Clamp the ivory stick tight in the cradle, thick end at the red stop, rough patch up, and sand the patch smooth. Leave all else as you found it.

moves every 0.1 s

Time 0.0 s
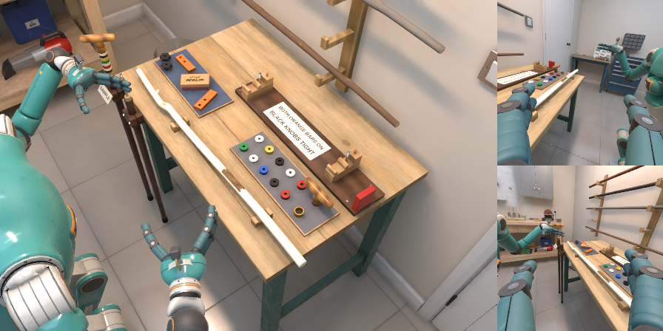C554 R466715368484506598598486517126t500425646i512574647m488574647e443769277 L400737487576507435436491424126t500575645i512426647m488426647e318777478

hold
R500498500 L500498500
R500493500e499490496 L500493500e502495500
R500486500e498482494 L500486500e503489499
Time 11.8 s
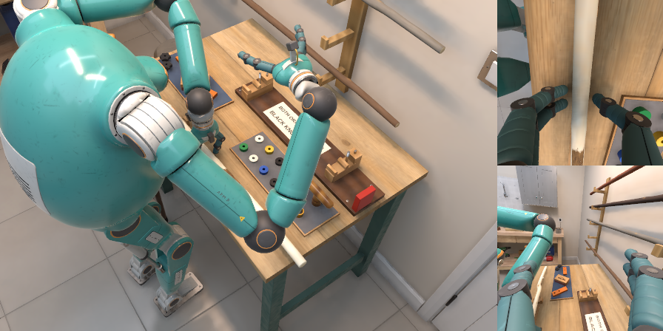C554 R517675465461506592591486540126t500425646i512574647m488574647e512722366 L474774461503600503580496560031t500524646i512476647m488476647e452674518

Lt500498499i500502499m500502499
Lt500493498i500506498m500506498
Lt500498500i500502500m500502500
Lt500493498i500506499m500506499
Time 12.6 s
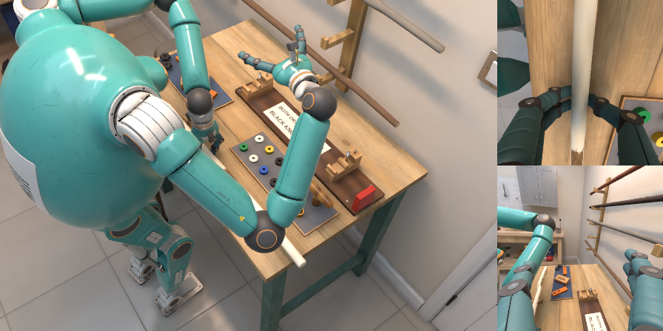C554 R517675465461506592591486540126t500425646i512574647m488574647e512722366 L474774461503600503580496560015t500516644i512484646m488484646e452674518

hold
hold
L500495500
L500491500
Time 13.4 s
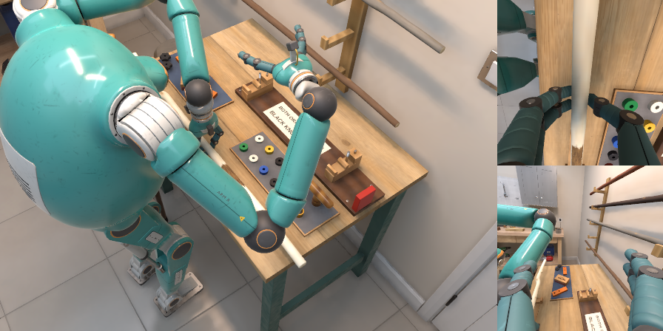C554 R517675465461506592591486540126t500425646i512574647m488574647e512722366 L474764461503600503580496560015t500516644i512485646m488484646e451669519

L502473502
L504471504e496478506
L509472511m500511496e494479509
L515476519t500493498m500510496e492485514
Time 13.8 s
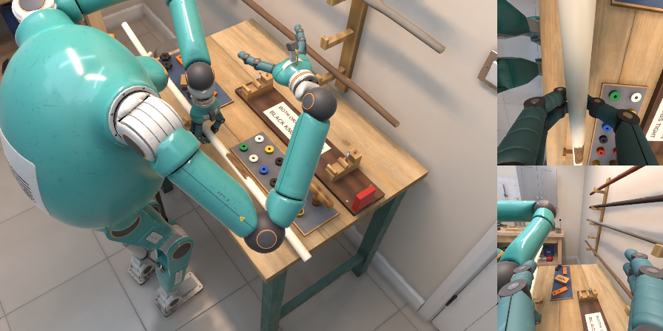C554 R517675465461506592591486540126t500425646i512574647m488574647e512722366 L476754463503600503580496560000t500508641i512492644m488490645e449660522

L522485527499500501500t500499501m500506498e491493516
L527493532t500501502i500499501m500503499
L529497535t500503503i500498502m500499501
L530499535t500503502i500497502
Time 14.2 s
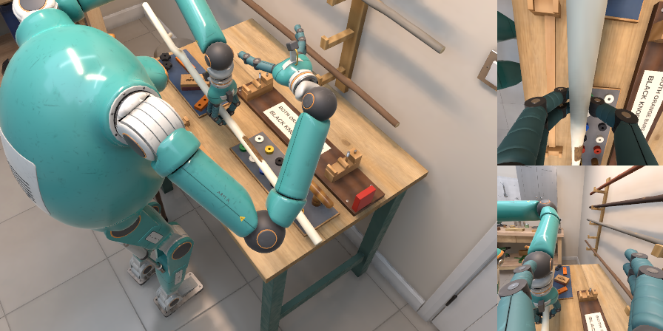C554 R517675465461506592591486540126t500425646i512574647m488574647e512722366 L487749477502600502580497560000t500509643i512493644m488492644e446659529

L530499536t500501501m500498502
L530499536
L529499535i500499501
L527499533t500501500i500499501
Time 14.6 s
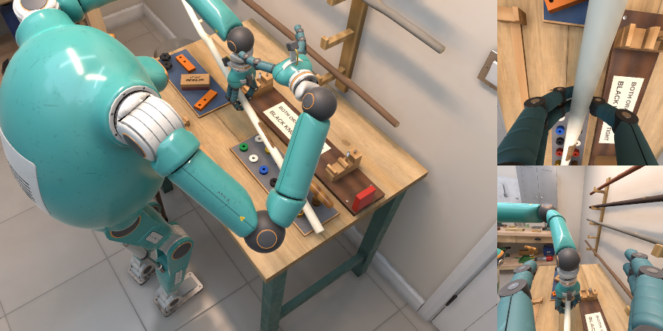C554 R517675465461506592591486540126t500425646i512574647m488574647e512722366 L502749494502600502580497560005t500511645i512490646m488488647e444663533

L525499530i500499501
L523499526m500501499
L520499524i500499500
L518499522
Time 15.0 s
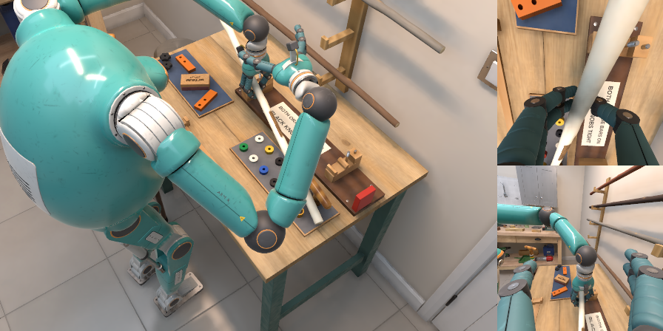C554 R517675465461506592591486540126t500425646i512574647m488574647e512722366 L512749506502600502580497560008t500513645i512489646m488487647e445666532

L516502518t500499500
L513505514500500499500
L510508509
L507509505t500499500
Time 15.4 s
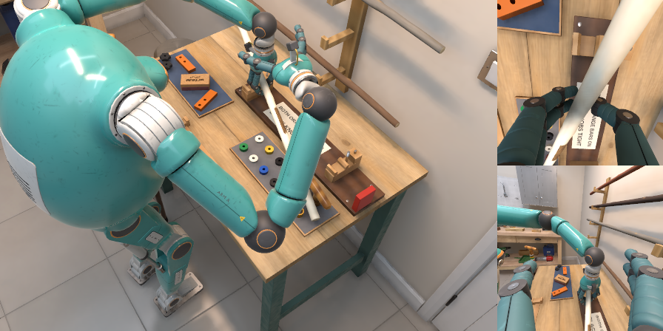C554 R517675465461506592591486540126t500425646i512574647m488574647e512722366 L517752512503600502580497560009t500514646i512489646m488487647e446671529

L504507502
hold
hold
hold
R502508499498500500500t500508500i500492500m500492500
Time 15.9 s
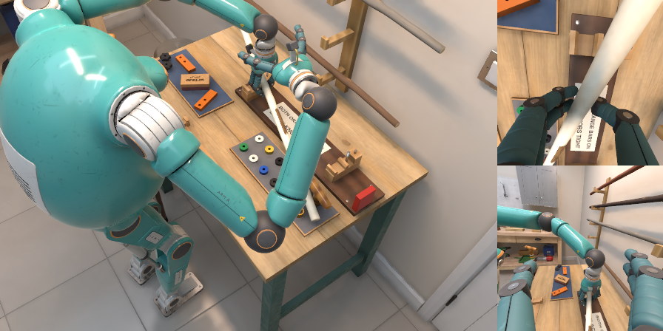C554 R517675465461506592591486540126t500425646i512574647m488574647e512722366 L518753512503600502580497560009t500514646i512489646m488487647e447672528

R505517497495500499500t500512500i500488500m500488500
R507522496491499498500t500511500i500489500m500489500
R507524496487499498500t500508499i500490499m500490499
R508527495482500497500t500507500i500489500m500489500
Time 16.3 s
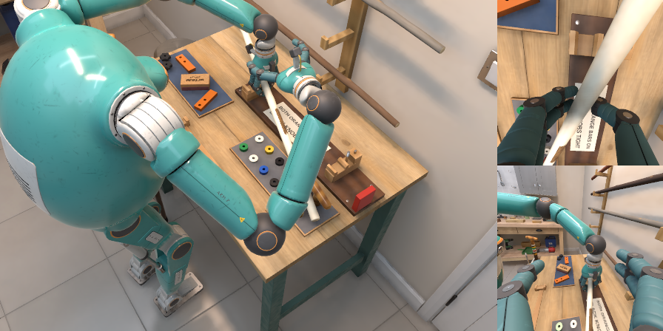C554 R519684464460519590590490542104t500438646i512560647m488560647e512720362 L518753512503600502580497560009t500514646i512489646m488487647e447672528

R510531495479500496500t500506500i500489500m500489500
R510534495476500495500t500506500i500488500m500488500
R511535495474500495500t500507500i500489500m500489500
R511536495473501494500t500508500i500489500m500489500
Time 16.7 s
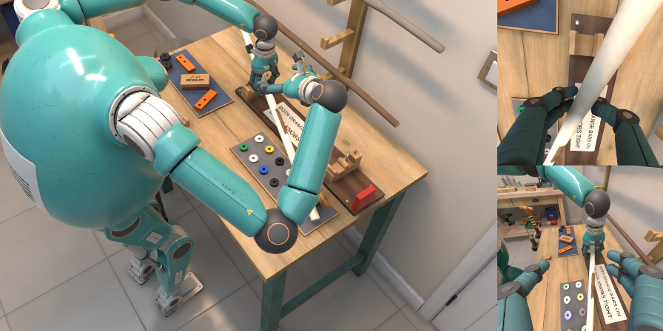C554 R524700462462552577590500545083t500446646i512546647m488546647e518707359 L518753512503600502580496560009t500514646i512489646m488487647e447672528

R511537495474502494500t500508500i500488500m500488500
R511537494474503494500t500509500i500488500m500488500
R511537495474503493500t500509500i500495500m500495500
R511537495475503493500t500509500i500495500m500495500
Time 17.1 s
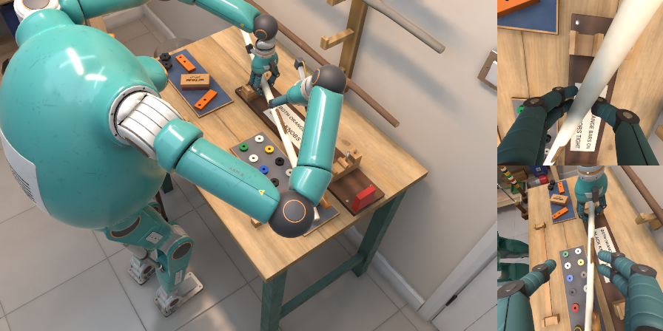C554 R529718459470581551591508540060t500456646i512533647m488533647e525695362 L518753512503600502580497560009t500514646i512489646m488487647e447672528

R511537495476503493500t500511500
R511535495479503493500t500502499i500497499m500497499
R510534496482503493500t500510498i500490498m500490498
R508531496488502495500t500502500i500499500m500499500
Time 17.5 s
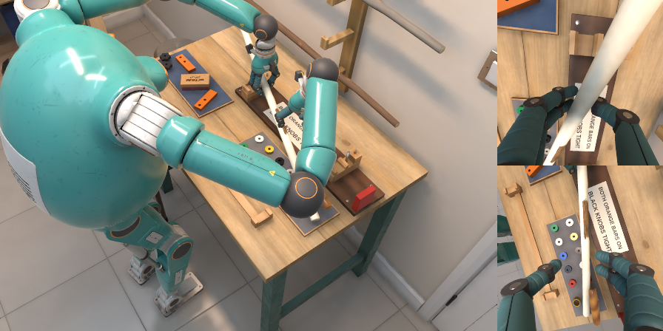C554 R534734456481595523594511533047t500465645i512529646m488529646e530693371 L518753512503600502580497560009t500514646i512489646m488487647e447672528

R507527496494500498500t500509499i500495499m500495499
R506523496497500499500t500501501i500504501m500504501 L500499500
R505520496
R504516497
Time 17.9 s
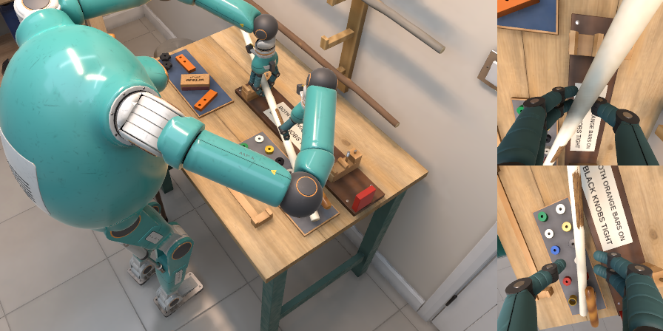C554 R536745454483597517594511532042t500470645i512529646m488529646e530697372 L518753512503600502580497560009t500514646i512489646m488487647e447672528

R504512498
R502507499
hold
hold
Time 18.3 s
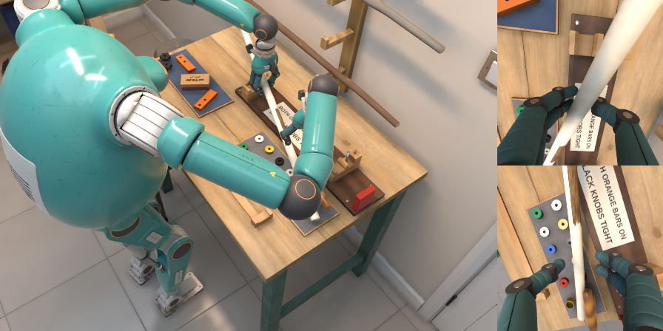C554 R537748454483597517594511532044t500469646i512530647m488530647e529698372 L518753512503600502580497560009t500514646i512489646m488487647e447672528

hold
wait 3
R496505503
R493511506
R491517507500500499500
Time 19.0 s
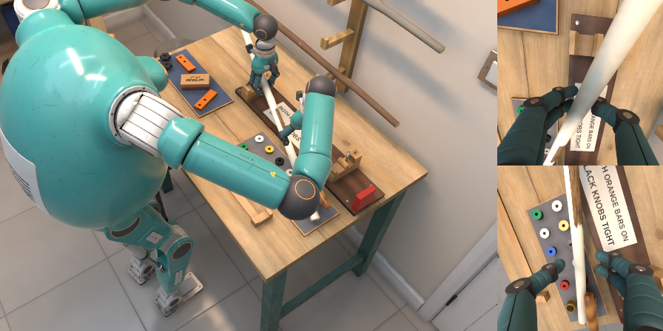C554 R536751455483597517594511532044t500469646i512530647m488530647e529699373 L518753512503600502580497560009t500514646i512489646m488487647e447672528

R491519508
R493519506
R496518504
R497515503
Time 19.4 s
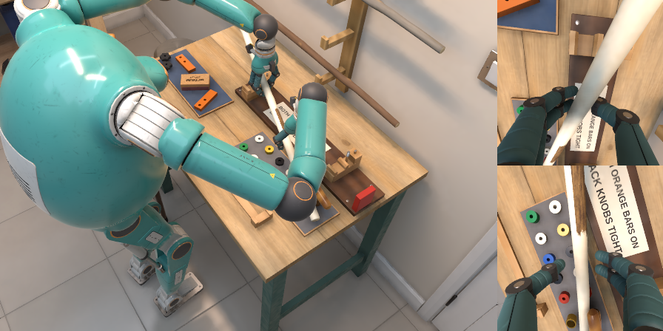C554 R533759458484597517594510532044t500469646i512530647m488530647e527704375 L518753512503600502580497560009t500514646i512489646m488487647e447672528

R498512502
R499506501
hold
hold
Rt500505500i500496500m500496500
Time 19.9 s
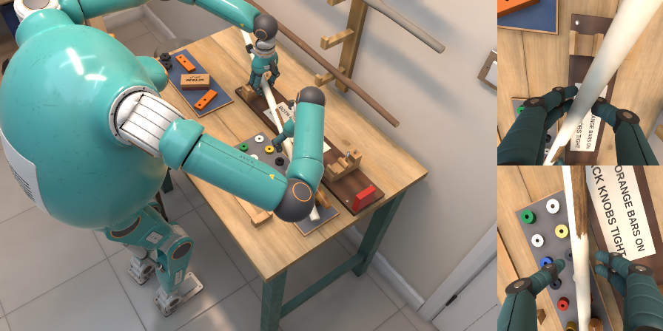C554 R532762459484597517594510532044t500469646i512530647m488530647e527706375 L518753512503600502580497560009t500514646i512489646m488487647e447672528

Rt500513500i500488500m500488500
Ri500488500m500488500
Ri500488500m500488500
Rt500504499i500497499m500497499
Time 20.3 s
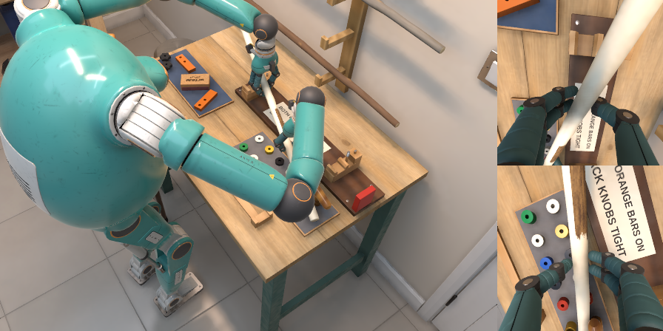C554 R532762459484597517594510532022t500480646i512519647m488519647e527706375 L518753512503600502580497560009t500514646i512489646m488486647e447672528

Rt500506497i500497498m500497498
Rt500511495i500495497m500495497
Rt500510496i500494497m500494497
Rt500510497i500492498m500492498
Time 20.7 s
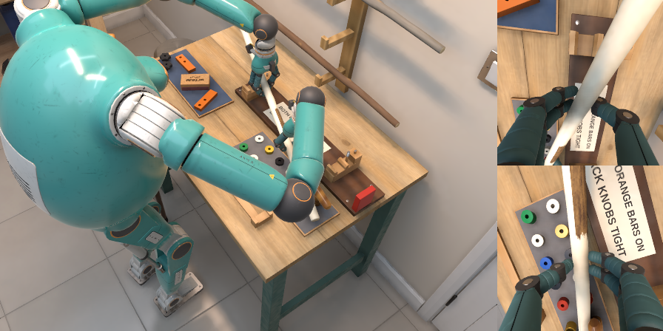C554 R532762459484597517594510532020t500483645i512519646m488519646e527706375 L518753512503600502580497560009t500514646i512489646m488486647e447672528

Rt500509497
hold
hold
Rt500507498i500494498m500494498
Rt500502499i500498499m500498499
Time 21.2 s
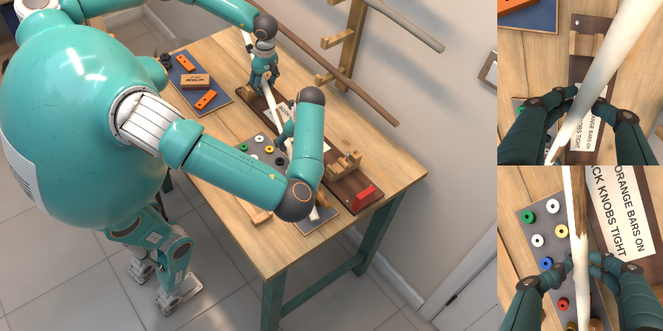C554 R532762459484597517594510532019t500482645i512519646m488519646e527706375 L518753512503600502580497560009t500514646i512489646m488486647e447672528

Rt500499500i500501500m500501500
Rt500498500i500502500m500502500
Rt500497500i500503500m500503500
Rt500498500
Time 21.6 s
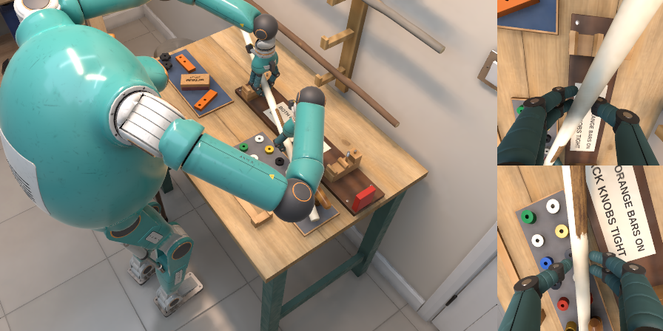C554 R532762459484597517594510532025t500479645i512521647m488522647e527706375 L518753512503600502580497560009t500514646i512489646m488486647e447672528

Rt500498500i500501500m500501500
Rt500498500
hold
R500502500
R499504500t500499500
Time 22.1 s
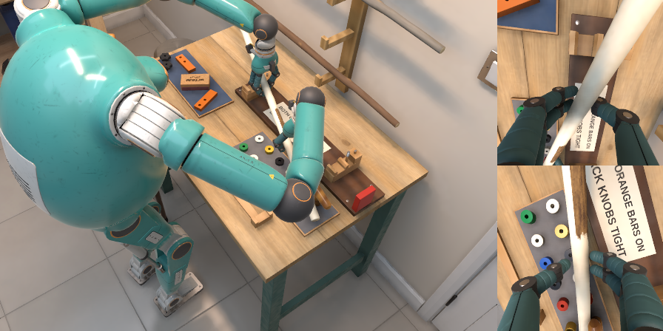C554 R532762459484597517594510531028t500477645i512522647m488522647e527706375 L518753512503600502580497560009t500514646i512489646m488486647e447672528

hold
hold
hold
Rt500504500i500495500m500495500
hold
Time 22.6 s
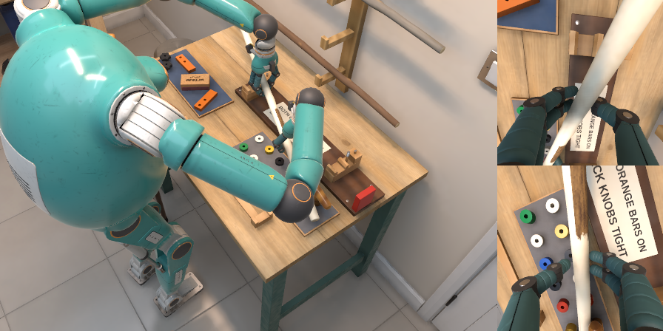C554 R532763459484597517594510532025t500478645i512520647m488520647e527706375 L518753512503600502580497560009t500514646i512489646m488486647e447672528

Rt500504500i500495500m500495500
Rt500500501i500499500m500499500
Rt500504499i500497499m500497499
Rt500508497i500494498m500494498
Rt500511495i500492497m500492497
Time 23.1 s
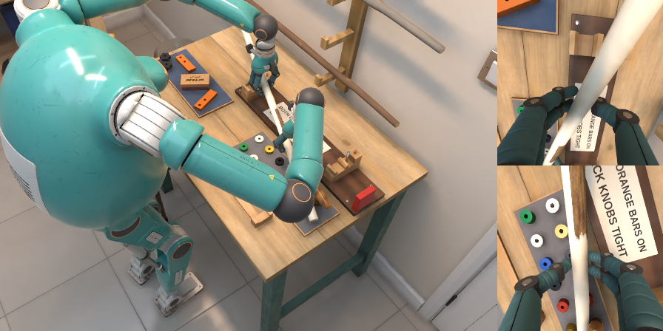C554 R532763459484597517594510532021t500480645i512518647m488518647e527706375 L518753512503600502580497560009t500514646i512489646m488486647e447672528

Rt500510496
Rt500510496i500491497m500491497
Rt500510497
hold
hold
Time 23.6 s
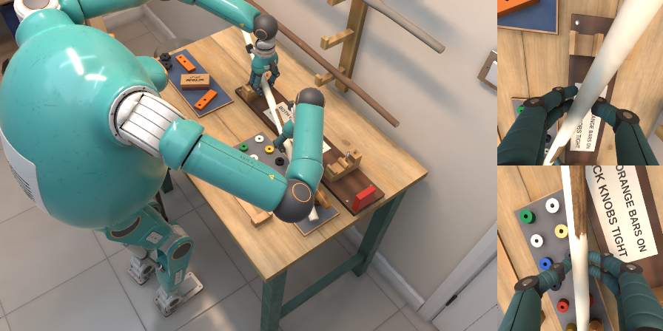C554 R532763459484597517594510532020t500481645i512518646m488518646e527706375 L518753512503600502580497560009t500514646i512489646m488486647e447672528

R497499499500502500500
R495497498499503499500
R495493498497503499500
R497490498495502499500
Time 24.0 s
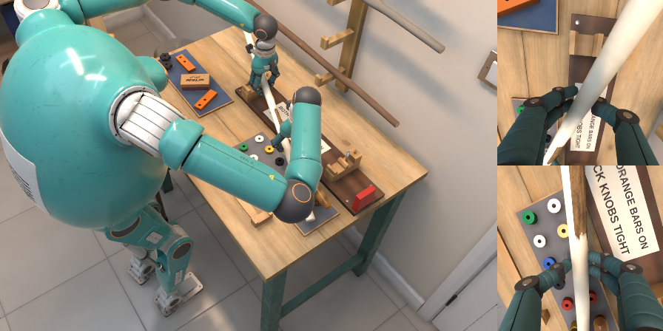C554 R530761458485598516595510528020t500481645i512518646m488518646e527706375 L518753512503600502580497560010t500514646i512489646m488486647e447672528

R499487499493501498500
R500484499492500497500 L500499501
R501482502493499493500 L499499502
R503484504494498490500 L499499503
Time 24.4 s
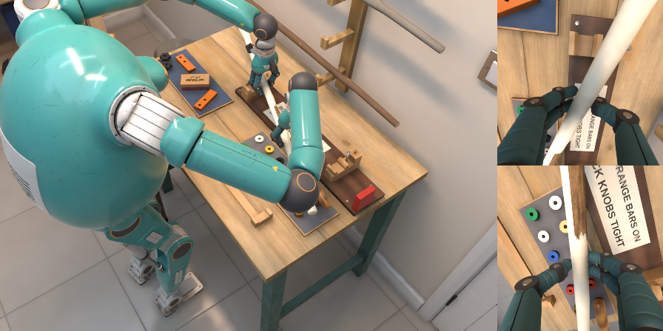C554 R531755457492600505596507527020t500481645i512518646m488518646e530702380 L517753512503600502580497560009t500514646i512489646m488487647e447672529

R506489505497496487500 L499500504
R509494506501495486500 L498500504
R510498506503494486500 L498500503
R510501506504493485500 L499499503
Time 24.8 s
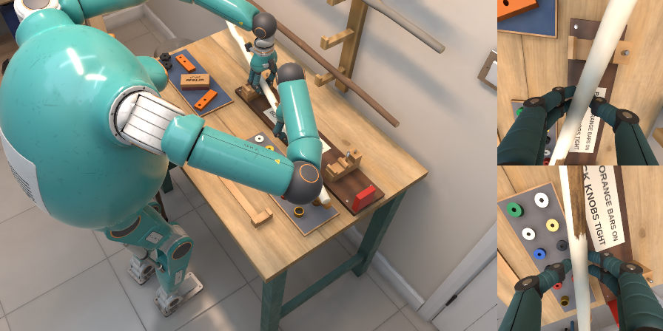C554 R534752460512599505593487534020t500481645i512518646m488518646e531701383 L517753514503600502580496560009t500514646i512489646m488487647e446672530

R510501507506494485500 L499499503
R509501507506494486500 L498499503m500502500
R509501507506494486500 L498500503
R509501507507494486500 L499500503
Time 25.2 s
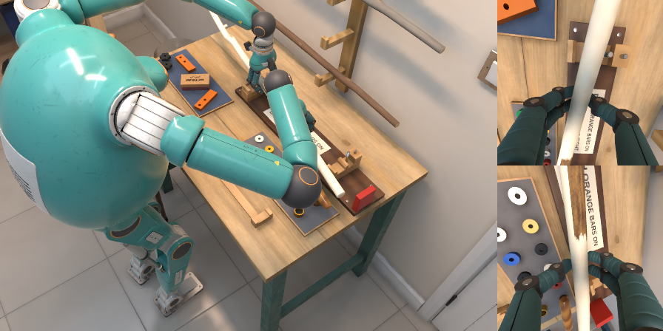C554 R539752464532593516584464540020t500481645i512518646m488518646e530701380 L516753515503600502580496560009t500514646i512489646m488487647e446672531

R509501507507494487500 L499499503
R510500507507494487500 L499499502
R510501507506493488500 L499500501
R510502507505493489500 L500502501
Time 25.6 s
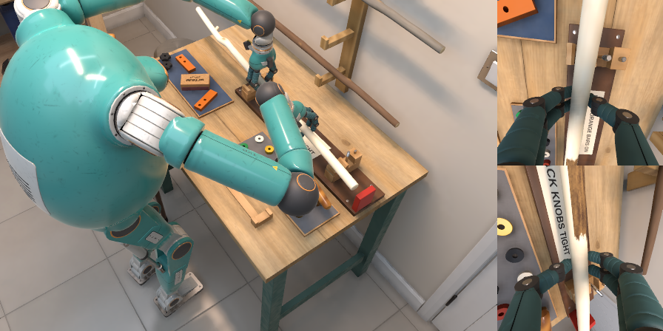C554 R544752467548583529571444543020t500481645i512518646m488518646e529702376 L516753516503600502580496560009t500514646i512488646m488487647e445672531

R511504507504493491500 L500506501
R509507505502494493500 L500510500
R506509503501496497500 L500510500
R504510502502498500500 L500506500
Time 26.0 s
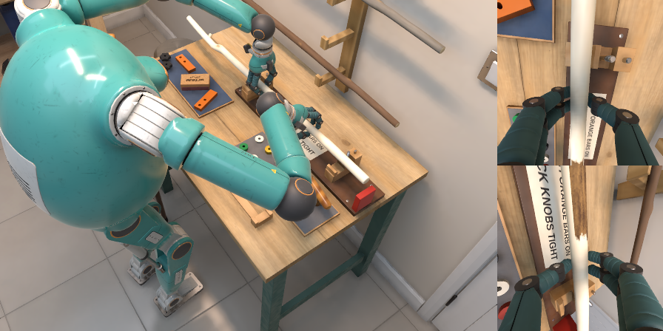C554 R547754470553577536562436546020t500481645i512518646m488518646e528704374 L516756517503600502580497560009t500514646i512488647m488488647e445674531

L500502500i500501500
R500501500
hold
hold
hold
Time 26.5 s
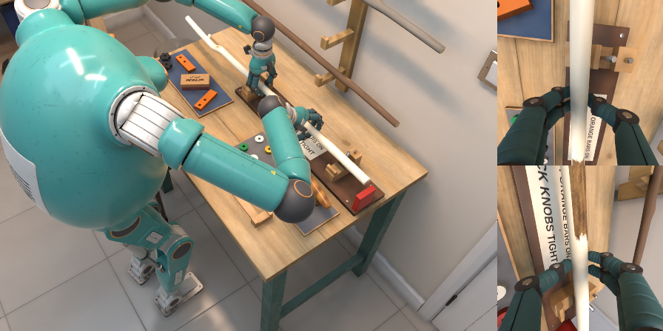C554 R548756470552576538561435545020t500481645i512518646m488518646e527704374 L516757517503600502580496560009t500514646i512487647m488488647e445675531

R499506498499502499500 L502508501
R499512497498503498500 L505516501
R500515497498502499500 L504519499
R502514497 L503515498
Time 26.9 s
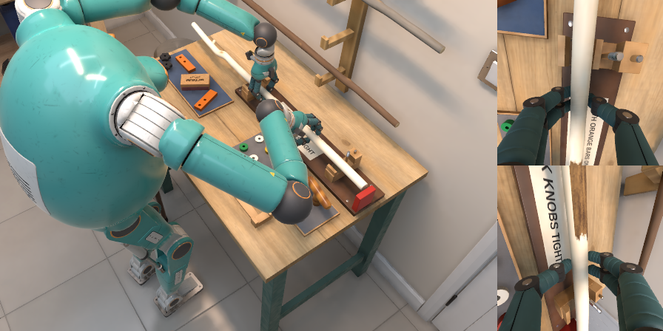C554 R548761469555576535562435545020t500481645i512518646m488518646e526707375 L517764516503600502580497560009t500514646i512487647m488488647e447679528

R502513498 L502513498
R501511498 L501510498
R501507498 L501507498
R501504498 L501506498
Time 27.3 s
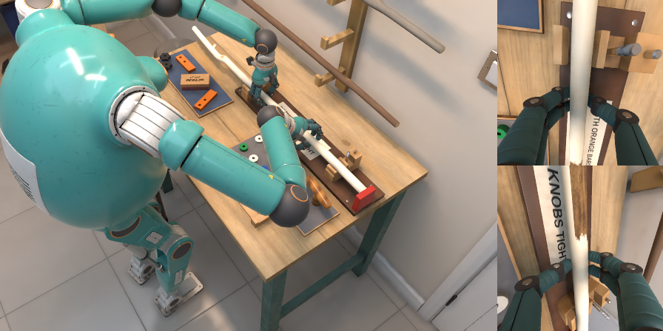C554 R549765468555576535562435545020t500481645i512518646m488518646e525709374 L518768516503600502580496560008t500513646i512488647m488488647e448683525

R502502497 L502503497t500501500i500499500m500498500
R503501495 L503501495t500502500i500498500
R503500495 L503500495
hold
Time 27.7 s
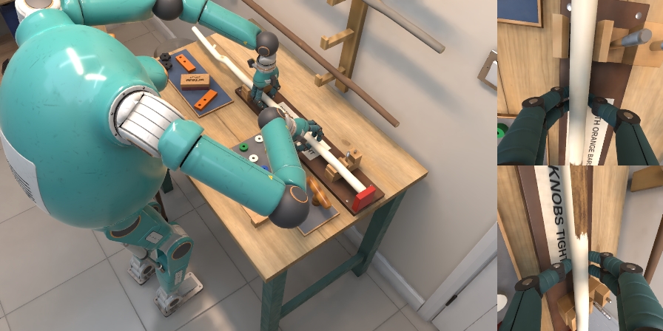C554 R549766467554576535562436545019t500481645i512517646m488518646e525709373 L519769514503600502580497560011t500515646i512486647m488486647e448684523

R502500497
R500500500500500500500
L500500500
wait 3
Lt500501500i500499500m500499500
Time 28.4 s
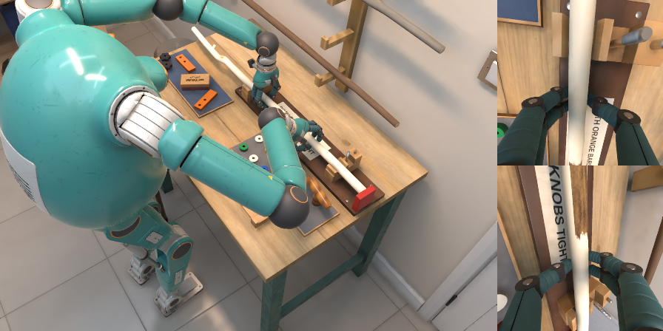C554 R549766467554576535562436545019t500482645i512517646m488518646e525709373 L519769514503600502580497560012t500515646i512486647m488486647e448684523

R501500498 Lt500509500i500491500m500491500
R502500497 Lt500516500i500484500m500484500
R503500496
R503499496
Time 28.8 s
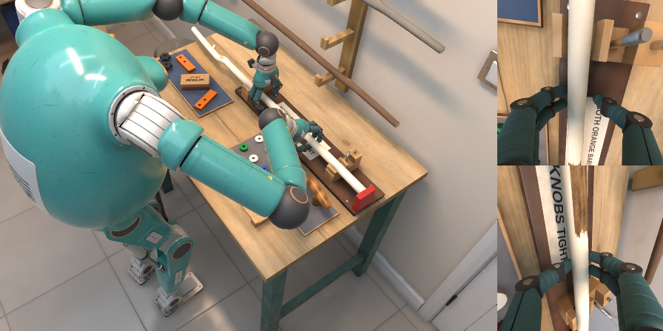C554 R550766467554577535562436545018t500482645i512517646m488517646e525709372 L519769514503600502580497560040t500529646i512472647m488472647e448684523

R500499501
hold
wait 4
Rt500505498i500496499m500496499
Rt500501500i500499500m500499500
